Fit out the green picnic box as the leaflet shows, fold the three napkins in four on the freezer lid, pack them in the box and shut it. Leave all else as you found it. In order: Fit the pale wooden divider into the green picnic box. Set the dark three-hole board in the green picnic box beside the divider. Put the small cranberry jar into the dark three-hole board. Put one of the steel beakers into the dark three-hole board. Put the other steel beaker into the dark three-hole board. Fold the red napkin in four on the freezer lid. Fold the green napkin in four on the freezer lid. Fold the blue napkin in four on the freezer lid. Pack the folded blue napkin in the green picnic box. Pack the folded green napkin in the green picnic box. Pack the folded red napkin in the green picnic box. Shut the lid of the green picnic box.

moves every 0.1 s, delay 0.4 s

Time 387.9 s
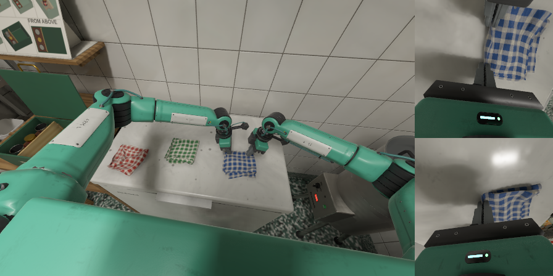C551 R552659356473596494494493400002e631594293 L528660360525596491490493401003e430577343 E509552

R501483498 L498483499503499500500
R501484498502501499500 L497484499503500501500
R501485498503501499500 L497485499503500501500
R501490499 L498489499
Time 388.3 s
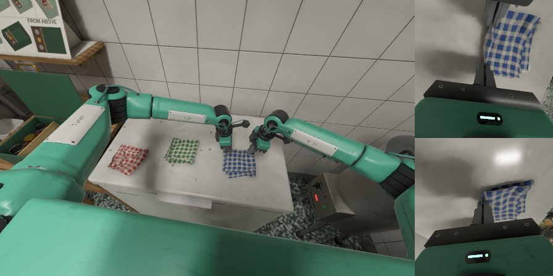C551 R552653355473596498494496400002e633592292 L528654359526596494491496400003e428573344 E509552

hold
hold
R501499500500500500500
hold
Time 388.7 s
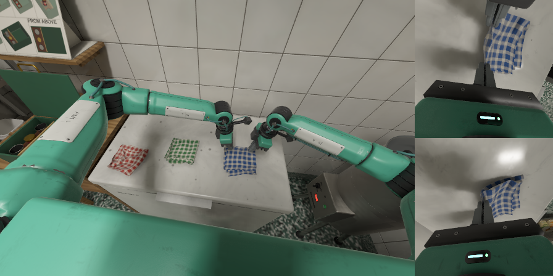C551 R552648355474597502492500400002e635590291 L528648359526597498491500400003e426569344 E509552

R501496499 L497497499
R501488498 L497489499
R500479498 L496480498
R500475497 L495476498
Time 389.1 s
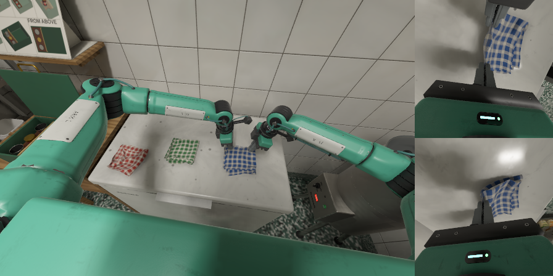C551 R552647355474596502492500400002e635589291 L528647359526597498491500400003e426568344 E509552

R500475497 L496476497
R501475498 L496476498
R500475497e502487504 L495475498
R500475497 L495475497
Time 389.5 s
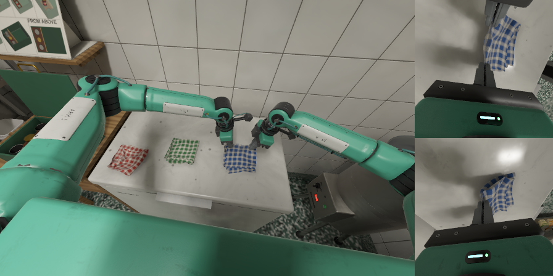C551 R551641354473596502492500400002e636588292 L527641358526597498491500400003e425566344 E509552

R499473498 L494474499
R494470501501500499500 L489471502501499501500
R489466506502500499500 L484467506502499501500
R486464507502500499500 L480465508503500501500
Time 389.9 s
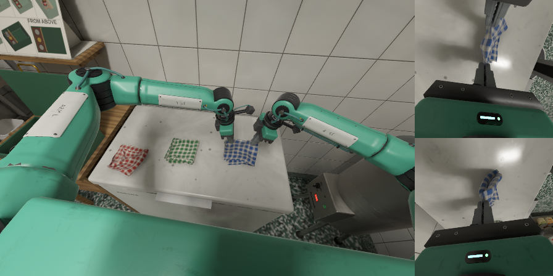C551 R551633353473596502492500400002e637583293 L527632357526596498491500400003e423561345 E509552

R485464508502500499500 L480465508e485480496
R485464508502500499500 L480465508502500501500e484479495
R485465507502500499500 L480466509503500501500
R481469508503500499500 L476470509
